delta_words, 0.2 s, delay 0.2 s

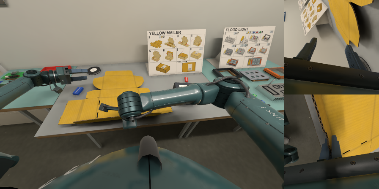R -64 412 255, -14 91 38, -13 -40 91, 3. L -329 344 495, 81 27 52, -48 81 33, 70. Base. Head 3 46. Camera 1261, 0 72 70, 100 0 0

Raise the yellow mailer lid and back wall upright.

R right 10 up 32 away 2 tipnear 2 tipleft 8 close 3 L right 0 tipaway 0 B500500500 E500500
